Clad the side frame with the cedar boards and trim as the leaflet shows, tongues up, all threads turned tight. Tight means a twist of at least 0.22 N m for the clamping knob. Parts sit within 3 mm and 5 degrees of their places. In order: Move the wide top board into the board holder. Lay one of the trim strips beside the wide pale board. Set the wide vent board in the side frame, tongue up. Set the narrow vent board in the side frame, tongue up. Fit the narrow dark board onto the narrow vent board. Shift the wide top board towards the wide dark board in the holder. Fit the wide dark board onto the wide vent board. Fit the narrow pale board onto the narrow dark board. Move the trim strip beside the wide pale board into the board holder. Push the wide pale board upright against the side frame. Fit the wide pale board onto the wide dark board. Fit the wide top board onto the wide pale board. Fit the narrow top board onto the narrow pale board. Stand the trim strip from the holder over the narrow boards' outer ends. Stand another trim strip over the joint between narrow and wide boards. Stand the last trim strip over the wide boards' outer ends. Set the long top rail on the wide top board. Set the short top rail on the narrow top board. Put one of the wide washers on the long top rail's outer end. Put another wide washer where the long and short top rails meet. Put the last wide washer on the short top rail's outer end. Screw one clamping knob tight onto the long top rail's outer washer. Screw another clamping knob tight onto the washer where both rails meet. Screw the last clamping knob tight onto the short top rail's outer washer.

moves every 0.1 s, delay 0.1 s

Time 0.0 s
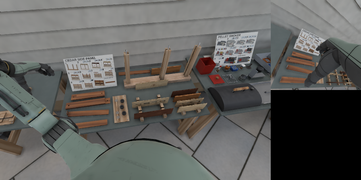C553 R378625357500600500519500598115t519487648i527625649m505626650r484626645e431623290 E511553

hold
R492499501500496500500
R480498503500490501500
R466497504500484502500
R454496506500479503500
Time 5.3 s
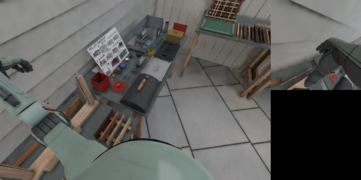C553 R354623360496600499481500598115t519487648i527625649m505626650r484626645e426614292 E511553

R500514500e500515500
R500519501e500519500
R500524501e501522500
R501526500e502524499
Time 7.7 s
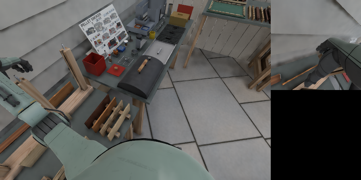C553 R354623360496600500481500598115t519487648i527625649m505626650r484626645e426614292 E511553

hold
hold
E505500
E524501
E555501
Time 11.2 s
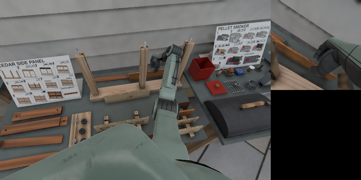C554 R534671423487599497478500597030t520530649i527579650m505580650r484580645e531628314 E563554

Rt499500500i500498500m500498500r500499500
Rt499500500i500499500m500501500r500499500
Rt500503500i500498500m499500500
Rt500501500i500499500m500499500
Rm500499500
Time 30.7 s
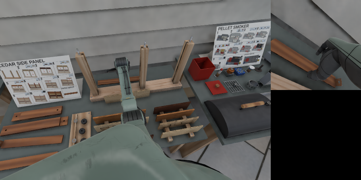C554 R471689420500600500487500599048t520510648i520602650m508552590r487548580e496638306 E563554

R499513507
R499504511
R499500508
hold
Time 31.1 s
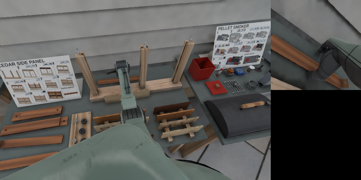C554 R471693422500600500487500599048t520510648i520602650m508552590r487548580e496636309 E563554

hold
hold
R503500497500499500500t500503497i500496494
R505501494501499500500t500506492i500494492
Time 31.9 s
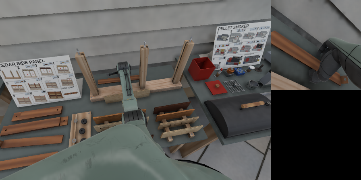C554 R473695421500600501485499599038t520516640i520594638m508552590r487548580e497638306 E563554

R501505498t500506497i500496501m500500498r500500498
R501505499500500500500t501501496i501499498m500500499r499500500
R500504500t500502499i500497497r500500499
R500504500t501505500i501496498m500500497r500500497
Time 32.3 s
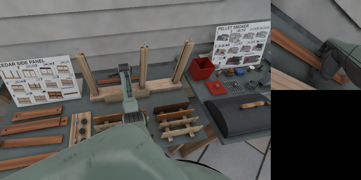C554 R473697420500600502485498599031t521521634i521590635m508552589r486548579e498639305 E563554

Rt501508499i501492498m500500496
Ri501494498r500500496
Rt500502499i500499499m500500496r500500497
Rt500494498i499508499m500500505r500500504
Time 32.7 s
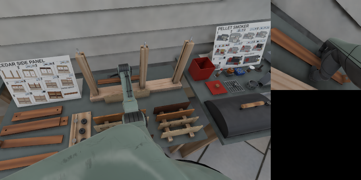C554 R473697420500600502485498599025t521525633i522586634m508553584r487549574e498639305 E563554

Rt500495499i499506500
R500500500500500501500t500501498i500500499m500500503r500500503
Rt501504498i501495498m500500497r500501497
Rt501505498i501495498r500500496
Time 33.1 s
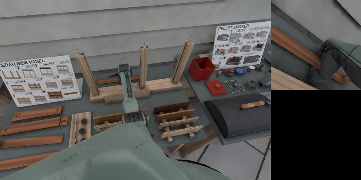C554 R473698420499600501485498599029t521523632i521589633m508552588r487548579e498640305 E563554

Rt501504499i501497499m500500496r500500496
Rt500499498i500501499m500500504r500499504
Rt499496501i500498499r500500505
Rt500499500i501494498m500500503r500500503
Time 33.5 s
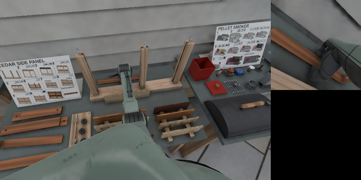C554 R473697420499600502485498599025t522525630i522586631m508552589r487548579e498640305 E563554

R500500500t500503498i501492498m500500497r500501498
R500500500500500499500t501505497r500500496
Ri501494499m500500496
Rt501505498i501493498m500500496r500500497
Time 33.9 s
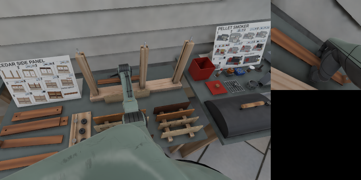C554 R473697420500600502485498599024t522525630i523584631m508552586r487549576e498640305 E563554

Rt500505498i501492498r500501497
R500499500t500506498i501491497m500500497r500501497
R500496500m500501497r500501497
R500491500
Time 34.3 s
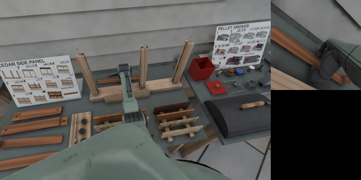C554 R473697420500600502485498599024t522525630i522584631m508553581r487550572e498640305 E563554

R500482500t500508497i502490496m500501497r500501498
R499474499
R495466493501499501500t500509497i502488496m500500497r500501498
R489461486502499502500
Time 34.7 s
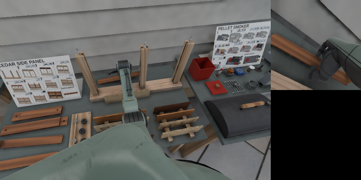C554 R473688419500600502485498599024t522525630i523584631m508554578r487551570e498639305 E563554

R483465477504500504500r500501498
R479473469505502505500
R479477464506508504500
R481478463506514503500
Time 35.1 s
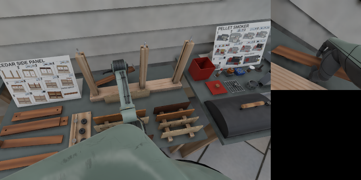C554 R465674409494599510487490599024t522525630i523584631m508553577r486552568e496646297 E563554

R488480467504518503500
R496483472503520502500
R507486476502521500500
R518489478500521499500
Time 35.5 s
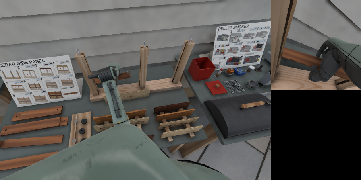C554 R461666396495598518515483597024t522525630i523584631m508553577r486552568e492653284 E563554

R530492479498518499500
R541497480497514499500
R547501479497508499500
R548504476496501499500
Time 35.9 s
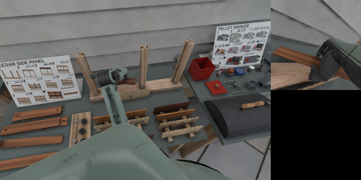C554 R476663386500598517538484591024t522525630i523584631m508553577r486552568e494656279 E563554

R545505472496494499500
R541505469496489500500
R541504469496485499500
R543503471497482499500
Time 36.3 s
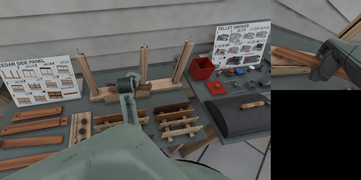C554 R495665373499599512527489596024t522525630i523584631m508553577r486552568e503661269 E563554

R544503477497481499500
R545504483496481499500
R539515487495483499500
R529529487495485498500
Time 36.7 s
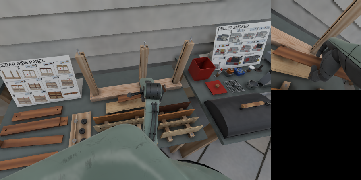C554 R516668363497600506496494600024t522525630i523583631m508553577r486552568e513664261 E563554

R517541487496488498500
R506547489498493498500
R500543493499497498500
R499532497
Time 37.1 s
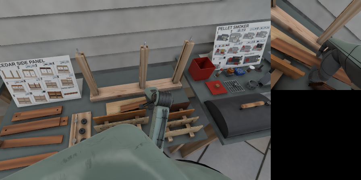C554 R520687358499600502483498598024t522525630i523584631m508553577r486552568e513666252 E563554

R500519499
R500507499500500500500
hold
hold
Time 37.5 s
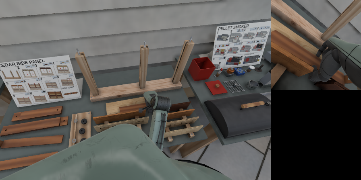C554 R520692358499600501483499598024t522525630i523584631m508553577r486552568e513666250 E563554

R500500500
R500503501500500501500t499508497i502488494m500501499r500500499
R500505501500499503500
R500506501500499504500
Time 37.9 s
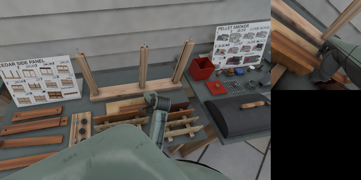C554 R520693358498600501482498598025t522525630i523583631m508554576r486552567e513666250 E563554

R501508501500500504500
R501509501500500503500
R500508500
R500508500
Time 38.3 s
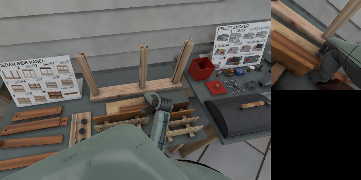C554 R520695359493600502482497598025t522524631i523583629m508554576r487552567e513666250 E563554

hold
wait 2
Rt500505498i501495499
R500504500t500499500i500499500
R500503500i500501500
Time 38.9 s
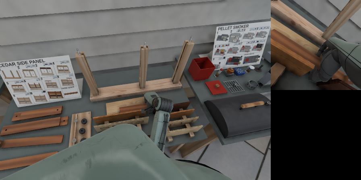C554 R520696359493600502482497598026t522524630i523583629m508554576r487552567e513666250 E563554

R499502500
Rt500499500i500502500
R500498499t500498500
Rt499495503i499506503m500499504r500499504
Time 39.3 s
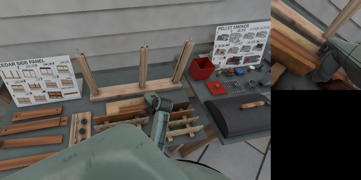C554 R520696359493600501482498598028t522523631i523584629m508554576r487552567e513666250 E563554

R500500500t499497502i498507504m500498508r500498506
Rt499499501m500498509r500499506
R500498500m500499508r500499507
R500489500t500501499i499502501m500500506r500499506
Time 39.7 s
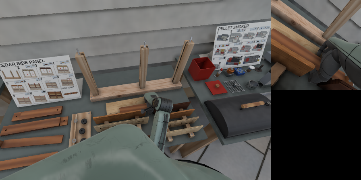C554 R520696358493600501482497598033t521519632i521591633m508552586r487550574e513666250 E563554

R500478500r500499505
R499465501499499500500t500501500
R497456501
R494453497499499499500
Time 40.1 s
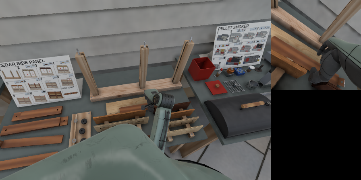C554 R519682359493600501481498598032t521520632i521592633m508552589r487549579e515665255 E563554

R491455491
R483462482
R477470476499500499500
R479480478
